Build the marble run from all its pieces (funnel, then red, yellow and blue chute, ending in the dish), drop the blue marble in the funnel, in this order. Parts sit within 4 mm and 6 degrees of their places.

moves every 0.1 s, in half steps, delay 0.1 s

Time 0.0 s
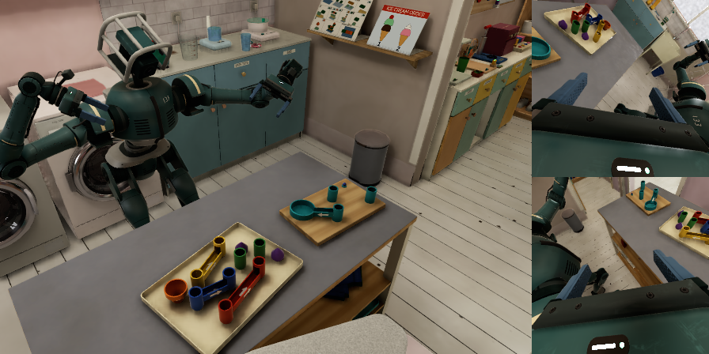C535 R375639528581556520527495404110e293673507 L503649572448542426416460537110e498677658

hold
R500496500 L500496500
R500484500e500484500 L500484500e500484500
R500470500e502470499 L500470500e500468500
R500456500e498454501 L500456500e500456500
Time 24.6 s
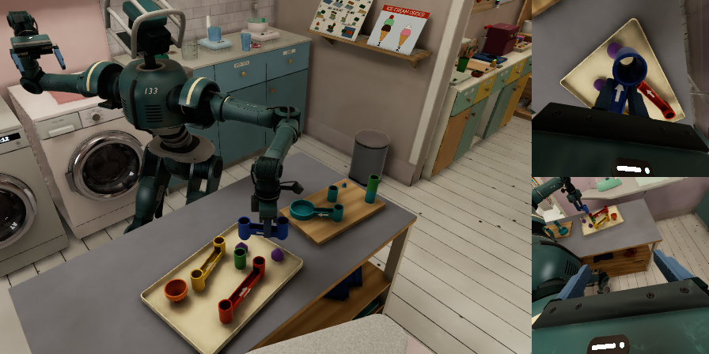C535 R323610550551556434423495437110e270643616 L508691449499600499494499400027e522638523

L541498550500538500500
L541498547500538500500e518492550
L540500545500538500500
L538500544500540500500
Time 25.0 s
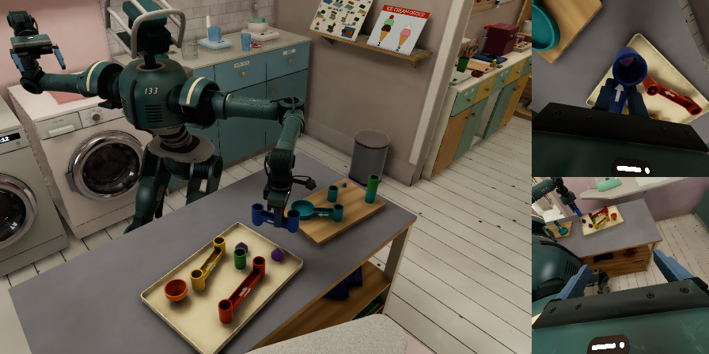C535 R323610550551556434423495437110e270643616 L516690459500600499467499406027e526636535

L538500544501540501500
L537500542501538501500
L535502541500538500500
L535502541500538500500
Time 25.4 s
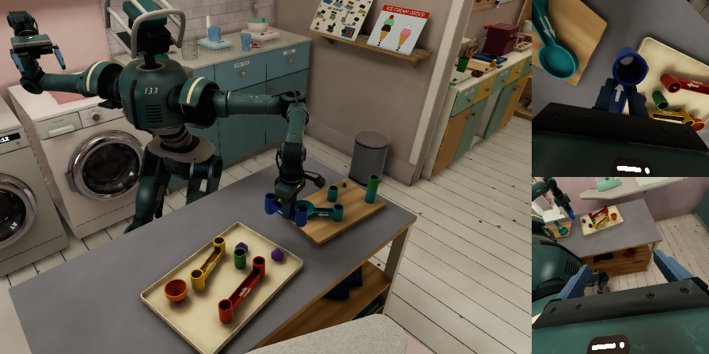C535 R323610550551556434423495437110e270643616 L524691468499600499442499419027e528634544

L534502540500540500500
L532502538500540500500
L531502537500538500500e501498538
L531502537500538500500e501502535
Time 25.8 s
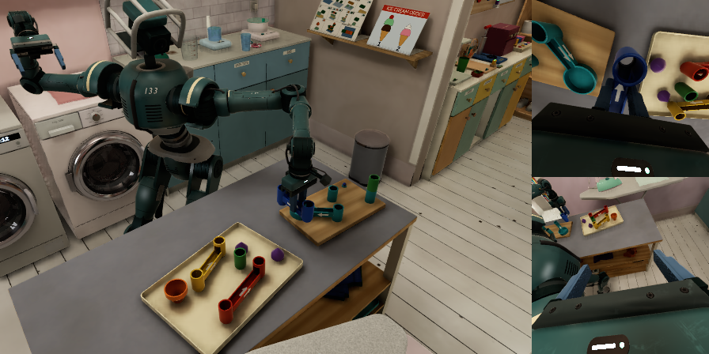C535 R323610550551556434423495437110e270643616 L531691476500600499422499438027e528632552

L532504535500538500500e500500534
L532504535500540500500e500498531
L531504534500540500500e499498530
L530504533500540500500e499500527
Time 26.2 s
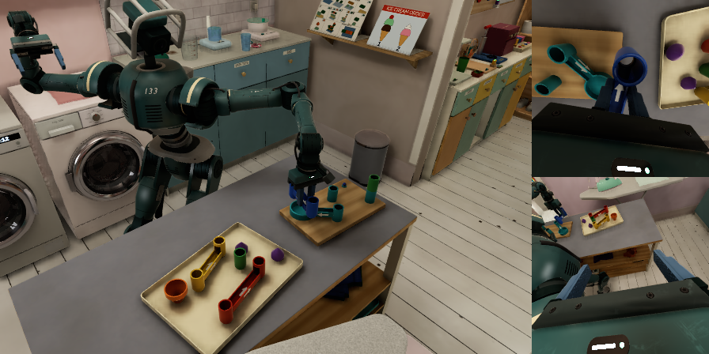C535 R323610550551556434423495437110e270643616 L537692484499600499407499463027e528632559

L531506534500538500500e499504527
L534506534500538500500
L540508540500536500500
L542508542500532500500
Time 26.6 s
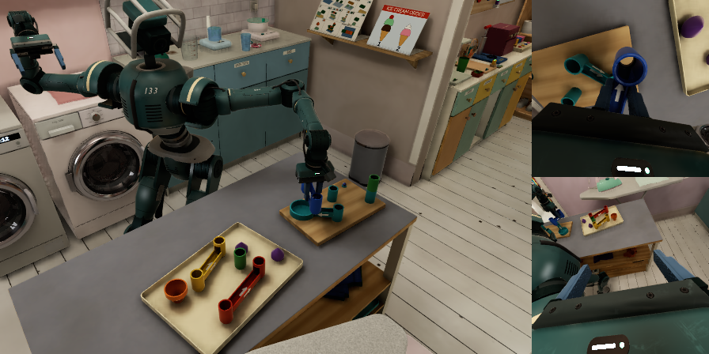C535 R323610550551556434423495437110e270643616 L545694491499600499401499489027e528632564

L538508538500520500500
L528508528500510500500
L516506516
hold
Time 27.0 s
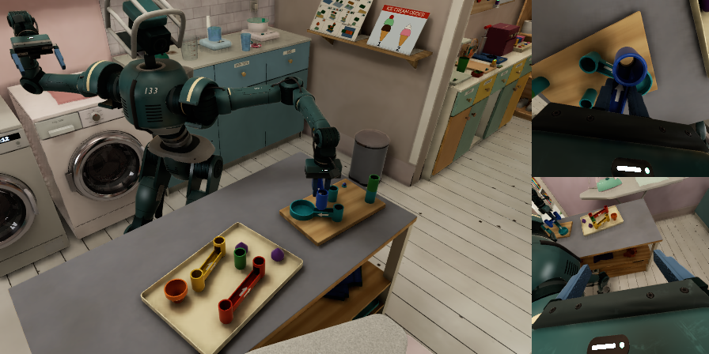C535 R323610550551556434423495437110e270643616 L551695497499600499400499499027e527632569

L500498500501500499500
L500498500
L503498500
L518494510
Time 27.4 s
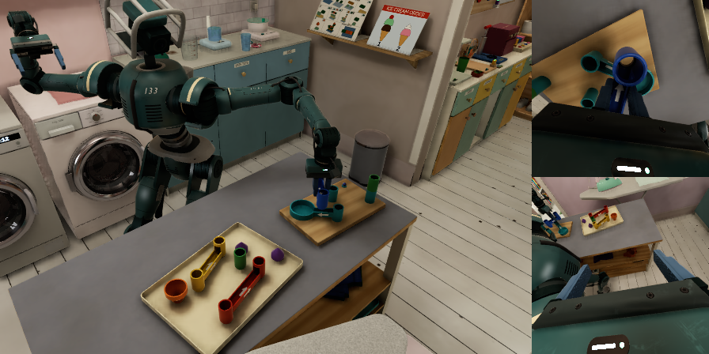C535 R323610550551556434423495437110e270643616 L551695497500600499400500499027e527632568

L537488520
L555490530e499508510
L561498533e500512506
L555510530e500510503
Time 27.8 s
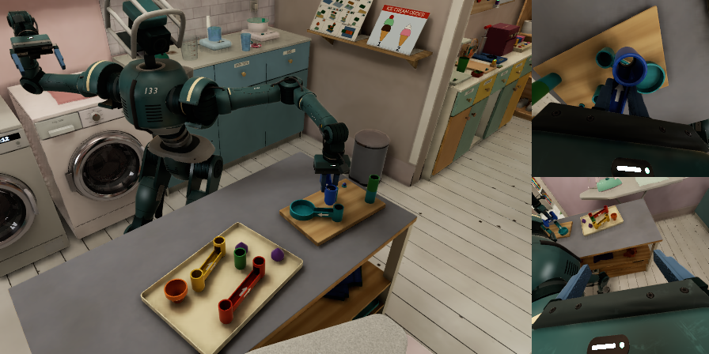C535 R323610550551556434423495437110e270643616 L561694502500600499400500499027e527633570

L542520523e500506500
L527528513
L511532506
L504528501
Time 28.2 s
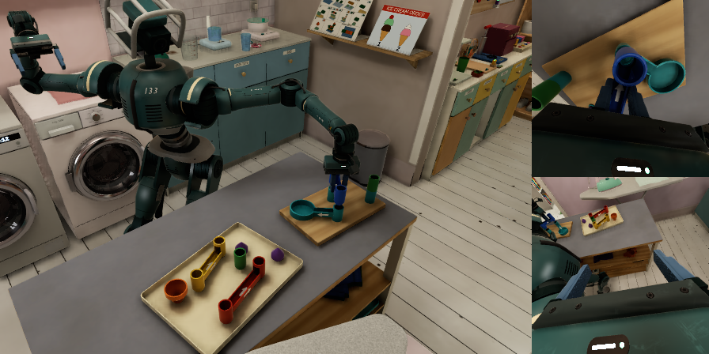C535 R323610550551556434423495437110e270643616 L567699506500600499400500499027e527635569

L500522500499502499500
L500520500
L499520501500500500500
L500520500
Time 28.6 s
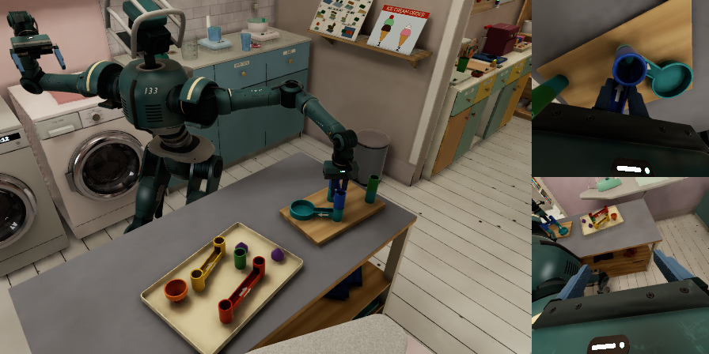C535 R323610550551556434423495437110e270643616 L567703506500600499400500500027e527636569

L501522499
L501522499
L501530499
hold
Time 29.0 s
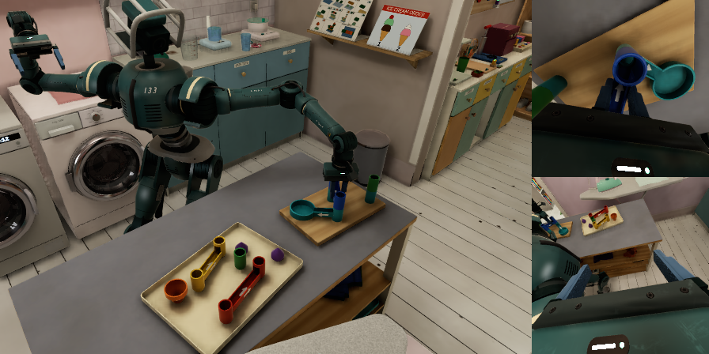C535 R322610550551555434423496437110e270643616 L567704506500600499400500499027e528636568

L501532499
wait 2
L501516499
L500502500
L500500500
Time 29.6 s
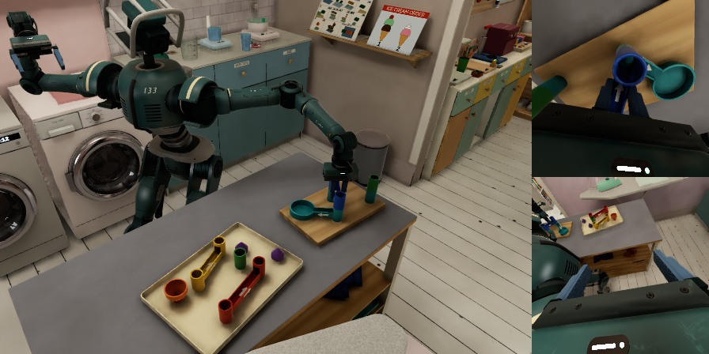C535 R323610550551555434423495437110e270644616 L567704506500600499400500499027e527636569

L500500500500500500523
hold
hold
hold
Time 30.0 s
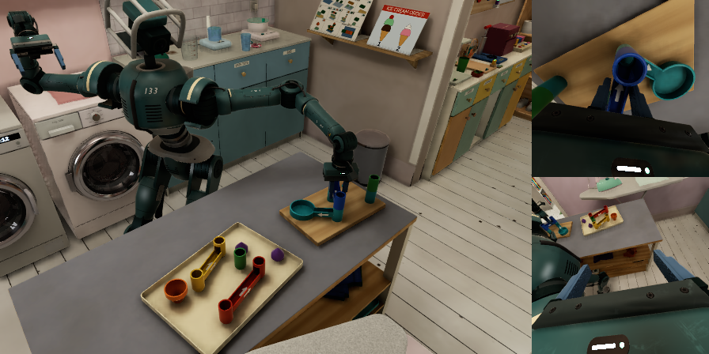C535 R323610550551556434423495437110e270643616 L567704506500600499400500499043e527635569

hold
hold
L500496500
L497478500e500498503
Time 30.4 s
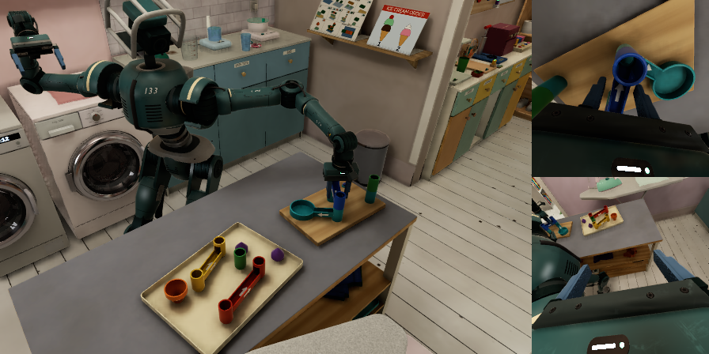C535 R323610550551556434423495437110e270643616 L567704506500600499400500499050e527635569

L492456500500500500511e497494511
L477438503
L460432500499498499500
L439438490492496500500
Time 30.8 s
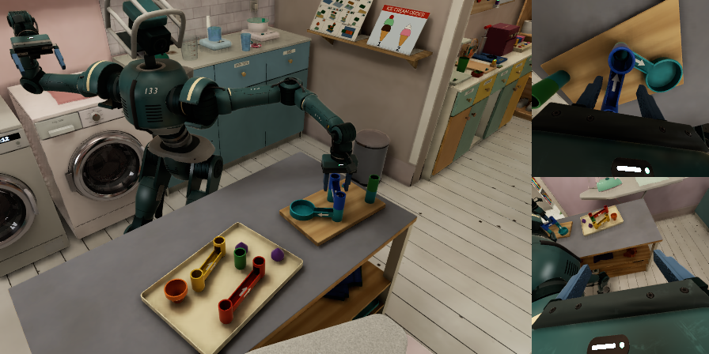C535 R323610550551556434423495437110e270643616 L563693506501600498400501499061e526632573

L422452479486492500500
L412468463482490501500e491504531
L408482450480490500500
L410492441477488500500
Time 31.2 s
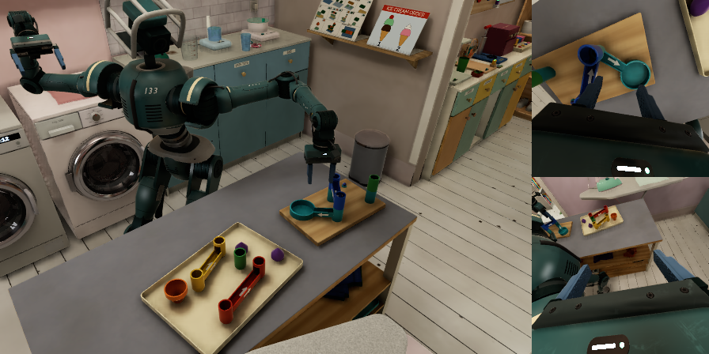C535 R323610550551556434423495437110e270643616 L545685499502599486400501493061e524631579

L412500438477488500500
L417504433476488499500e504512490
L418506432477490497500e509518477
L419508431477490497500
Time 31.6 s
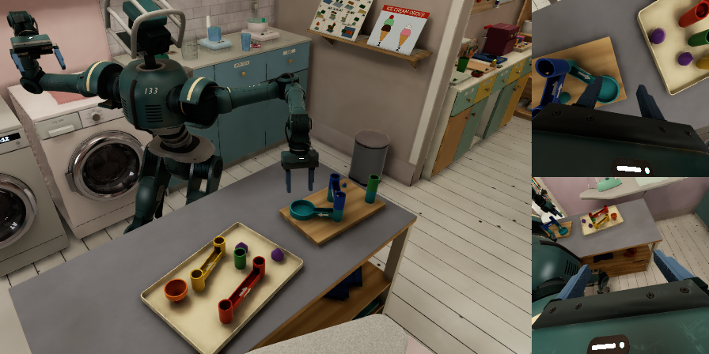C535 R323610550551556434423495437110e270643616 L528685486505595470401500484061e525633577

L421510429477490497500
L421512429476490496500
L422510431476490496500e511510443
L422510431476490496500e511516435
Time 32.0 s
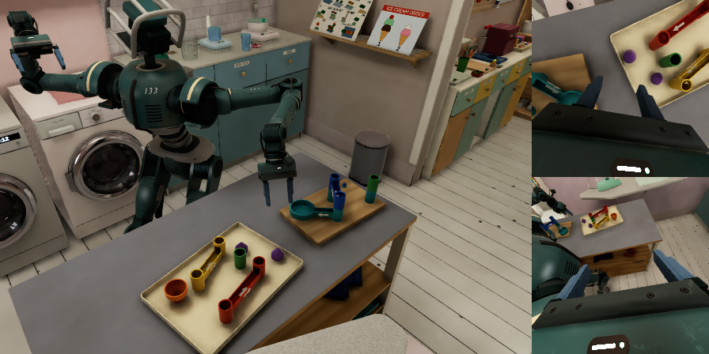C535 R323610550551556434423495437110e270643616 L511687471511589456403500477061e528634567

L421510429475490494500
L422512431476490493500
L422512433477490494500
L429510441482492496500
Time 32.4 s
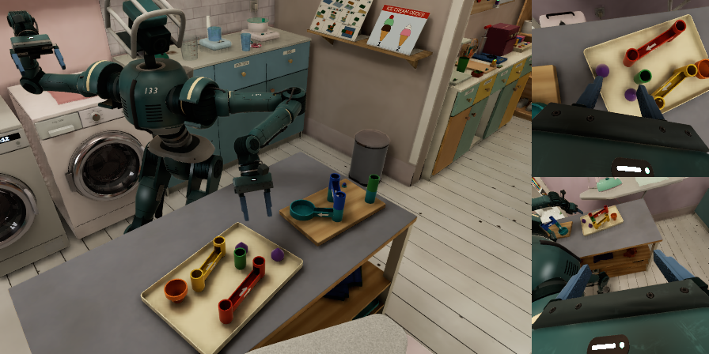C535 R323610550551556434423495437110e270643616 L495690457518580442404500471061e529637549

L439510450486494497500
L456508465492496497500
L470506476
L484502487
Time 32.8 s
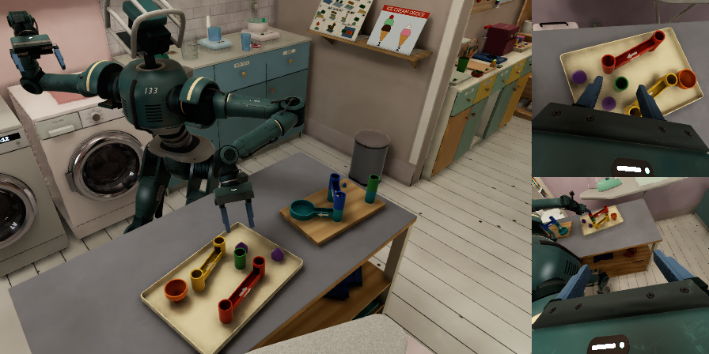C535 R323610550551556434423495437110e270643616 L485691448521575438405500468061e526638535

hold
hold
hold
hold
L501522496
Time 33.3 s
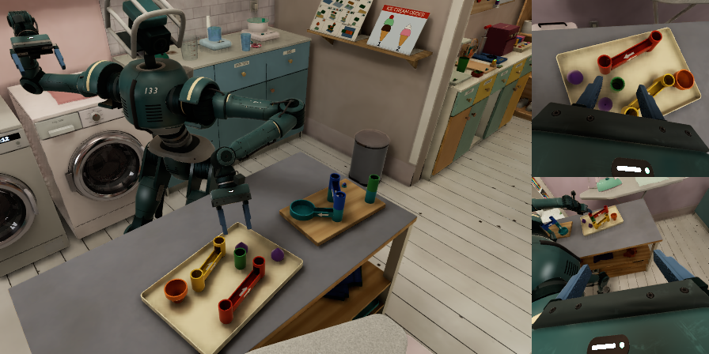C535 R323610550551556434423495437110e270643616 L484691448521575438405500468061e526638534

L503544489
L506564483
L506572480499502499500
L506568483
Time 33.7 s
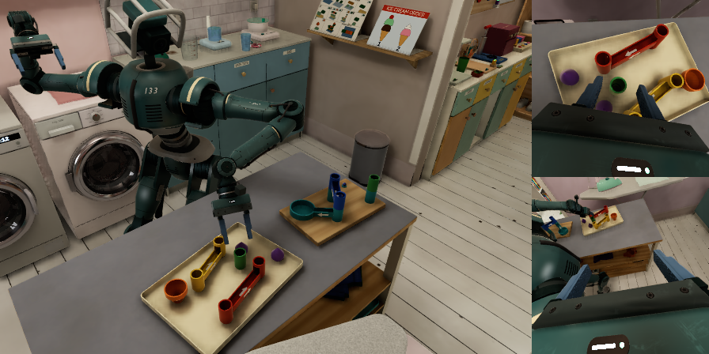C535 R323610550551556434423495437110e270643616 L485703445521575437405500468061e525639529

L504558484
L504542487
L503530492500500500460
L501516496500500500460
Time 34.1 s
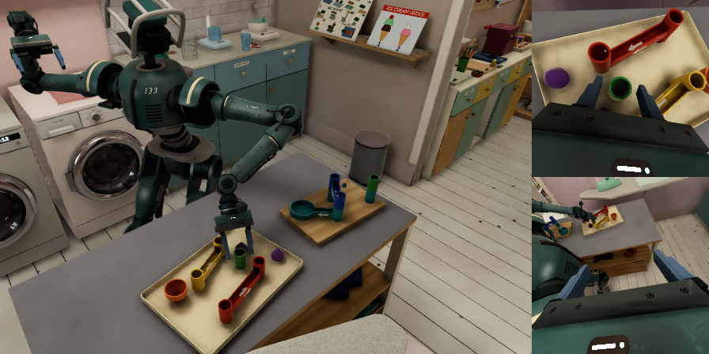C535 R323610550551556434423495437110e270643616 L486713442521575437405500468056e523640525

L501508499500500500460
L501502499500500500460
L500500500500500500462
hold
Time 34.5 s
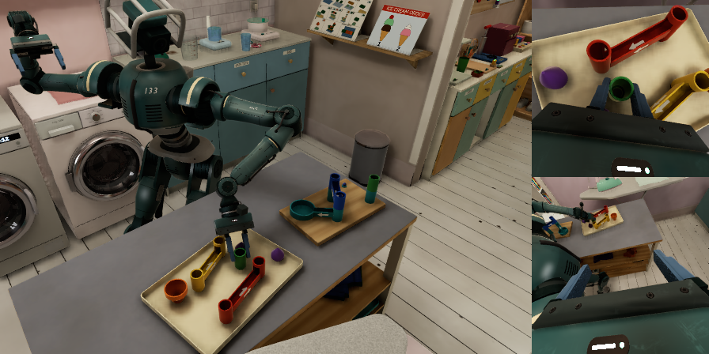C535 R323610550551556434423495437110e270643616 L486714442521575437405500468035e523640524

hold
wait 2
L506480503
L511460508
L528444520500494500500
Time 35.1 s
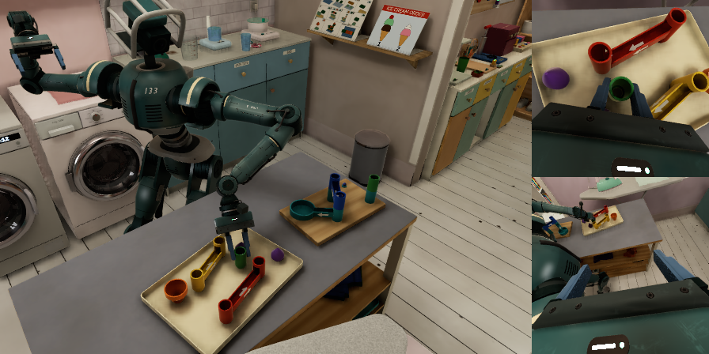C535 R323610550551556434423495437110e270643616 L487710442521575437405500468035e524639527

L544442530500488500500e521492558
L554450537500478500500e517496557
L557460540500468500500
L559468540500462500500
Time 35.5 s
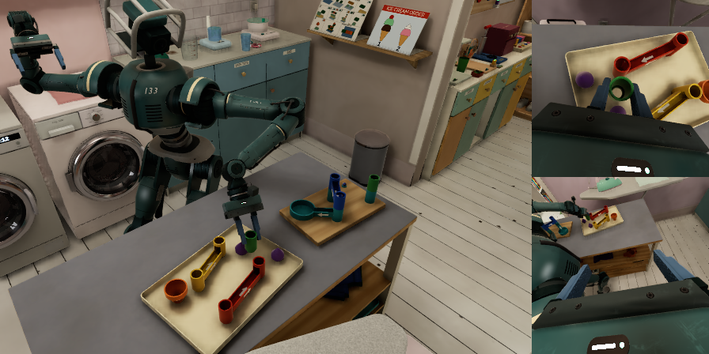C535 R323610550551556434423495437110e270643616 L497699450530575441411500455035e527638538

L561472538500462500500
L561474541500462500500
L562476542500462500500
L564476541500462500500
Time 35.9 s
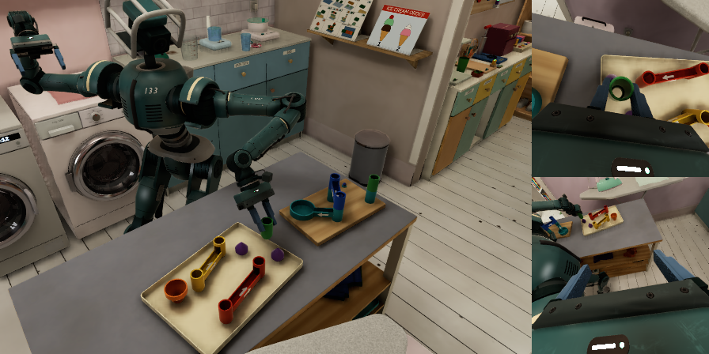C535 R323610550551556434423495437110e270643616 L510694458544575451426499432035e528637545

L566476541500460500500
L566476541500460500500e503504528
L566476541501462499500e501506527
L565476542501462499500
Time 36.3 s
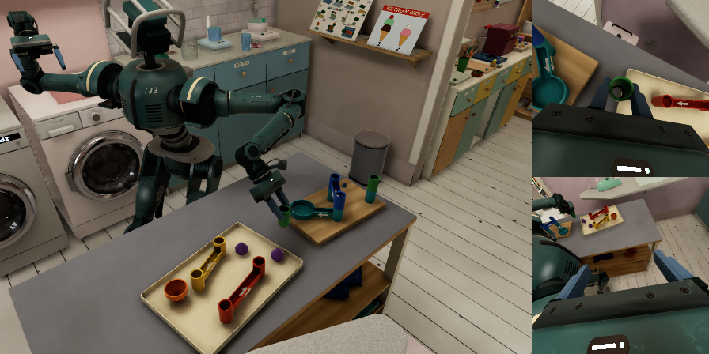C535 R323610550551556434423495437110e270643616 L523689467556575465448499415035e529637551

L566474544500460500500
L564474544500462500500
L564474547500462500500
L561474550501462499500
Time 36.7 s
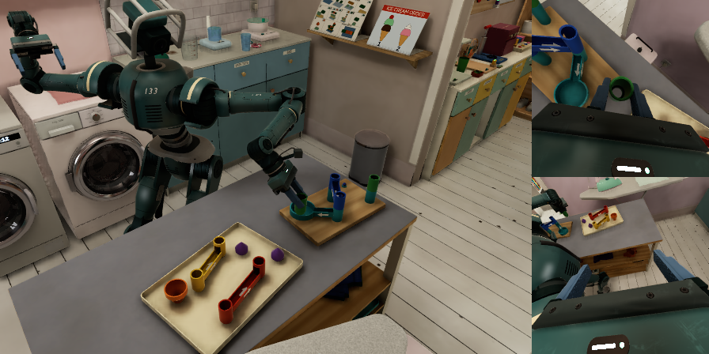C535 R323610550551556434423495437110e270643616 L537684476563576482473499404035e529636556

L559472551500462497500e500504523
L558474550499466499500
L554476548500472500500
L542480540500482500500
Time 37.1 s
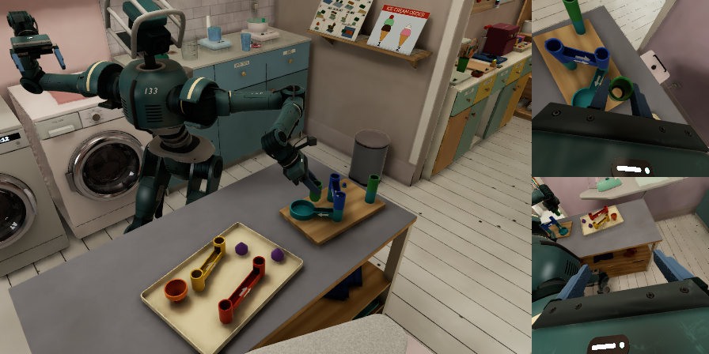C535 R323610550551556434423495437110e270643616 L549678487566575498498499400035e528637561

L531486528501492499500
L517492514
hold
L499500499500500500500
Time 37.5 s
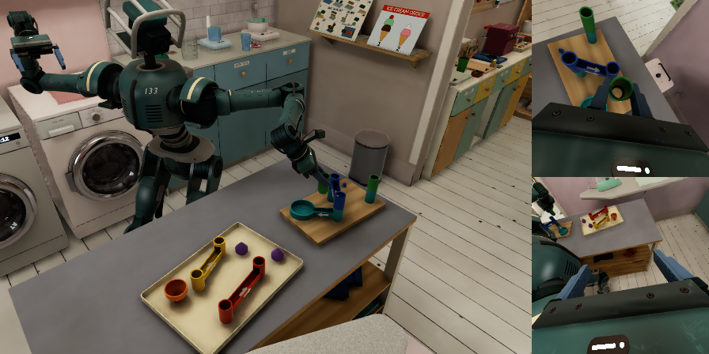C535 R323610550551556434423495437110e270643616 L553676490566575500501499400035e528636565

hold
L503500500
L521494507
L542488514
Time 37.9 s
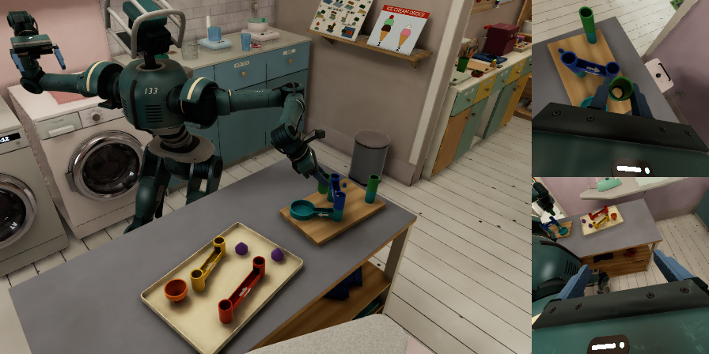C535 R323610550551556434423495437110e270643616 L555676491566575500501500400035e528636565

L561492518e497506523
L565502520
L552518516
L537528511
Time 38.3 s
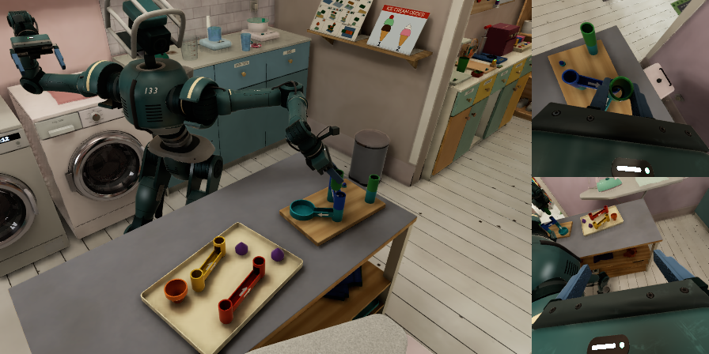C535 R323610550551556434423495437110e270643616 L567676495566575501501500400035e527636569

L518530504
L506530503
L500526500
L500522500
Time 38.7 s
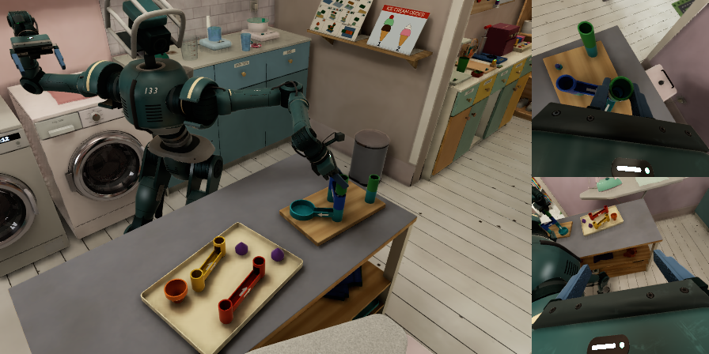C535 R323610550551556434423495437110e270643616 L569682495566575500501499400035e527637570

L500522500
L500522500500500503500
L500530500
L501532499503500506500
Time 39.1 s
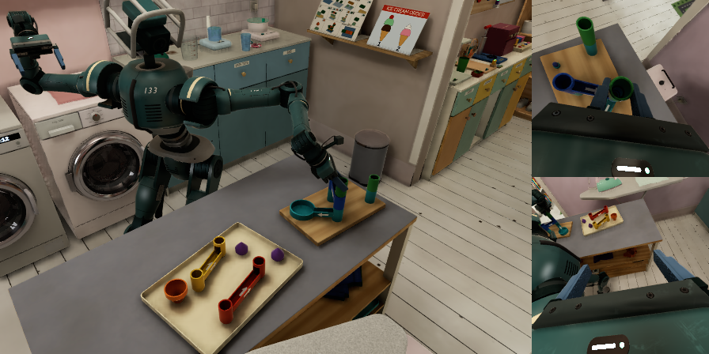C535 R323610550551555434423495437110e270643616 L569685495566575500501499400035e527637570

L501526499
hold
hold
L500514500500500503500
L500504500500500500500e500506500
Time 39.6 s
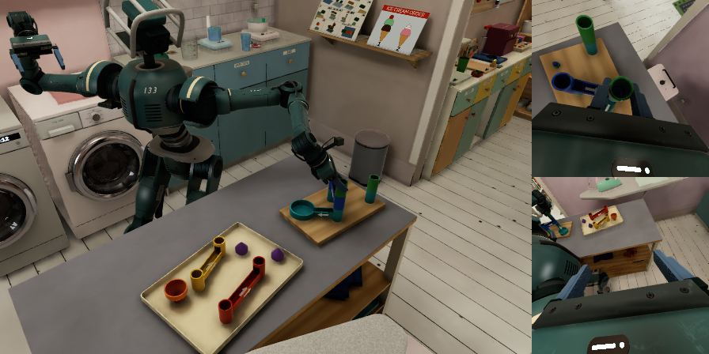C535 R322610550551555434423496437110e270643616 L569685495566575501502499400035e527637569

L500500500
L500500500500500500526
hold
hold
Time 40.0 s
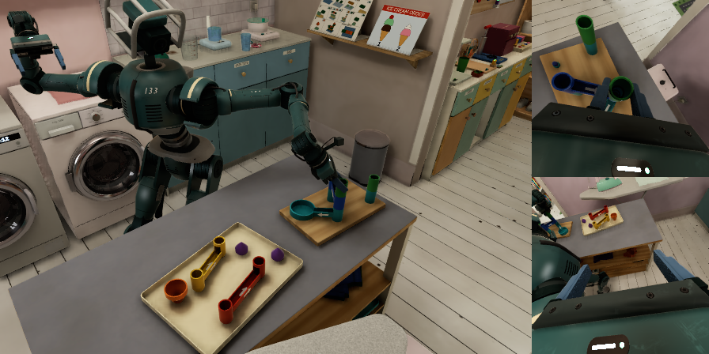C535 R323610550551556434423495437110e270643616 L569685495566575501502499400044e527637570

hold
hold
hold
L496498499
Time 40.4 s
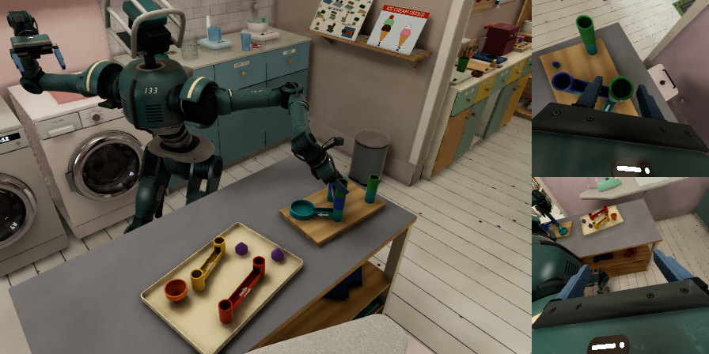C535 R323610550551556434423495437110e270643616 L569685495566575501502499400061e527637570

L486482497
L472466491500500500489
L446462480500504503500
L425468467500508503500
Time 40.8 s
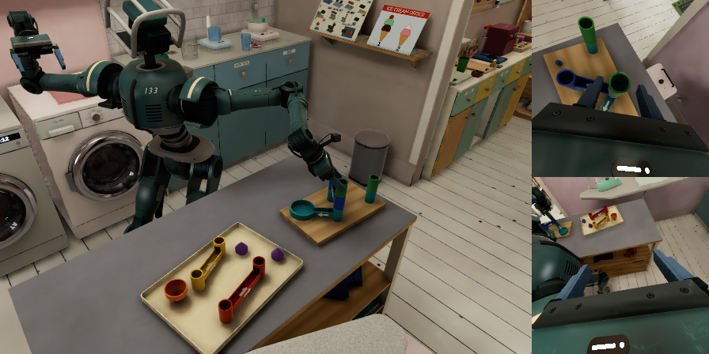C535 R323610550551556434423495437110e270643616 L563680493566575500501499400050e527636569

L419482462501516507500e504506476
L425494462500526511500
L431500462501532516500
L435504463503534514500
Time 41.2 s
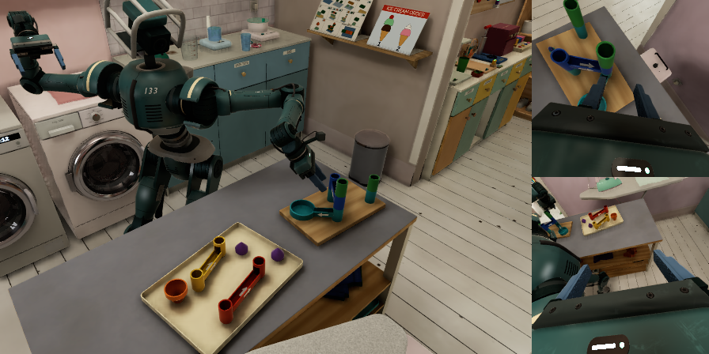C535 R323610550551556434423495437110e270643616 L547677486560580490484499401050e528637565

L438506463504536516500
L438508463504536516500
L438508466506536514500e501510482
L438510466504536513500e503512480
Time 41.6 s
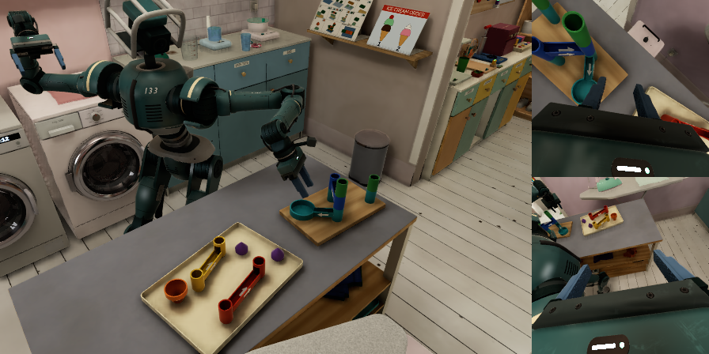C535 R323610550551556434423495437110e270643616 L534679478547586479459500409050e528638562

L439512465507536513500
L442512465507536513500
L441512463508536511500
L442512465508536511500
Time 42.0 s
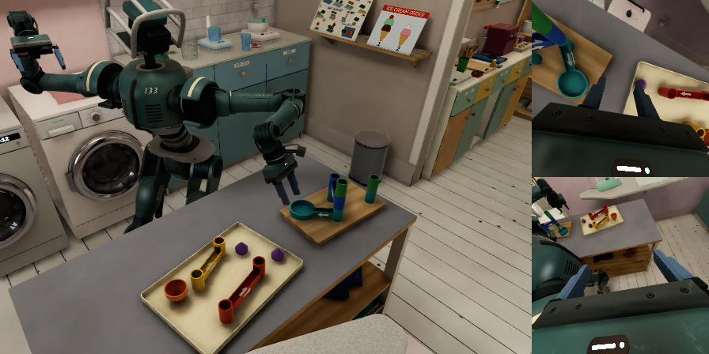C535 R323610550551556434423495437110e270643616 L522681471533590473437500422050e529639556

L441512463508536511500
L442514465510536510500
L442514465511536508500
L443514466511536508500
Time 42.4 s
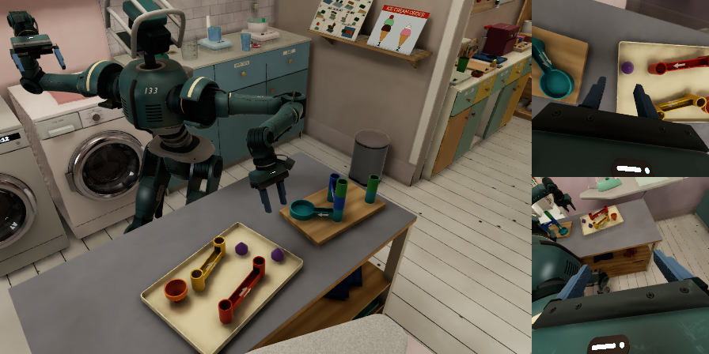C535 R323610550551556434423495437110e270643616 L509684463520594473419500441050e528638547

L445514465510536507500
L445514465510536507500
L446514466511536506500
L445514467513536504500
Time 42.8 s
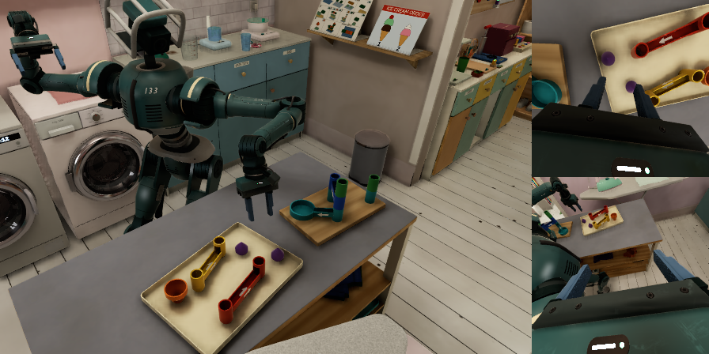C535 R323610550551556434423495437110e270643616 L498687456508597477407500464050e527638536

L445514467511536503500
L446514469511536503500
L446514469511536503500
L446514469513536501500
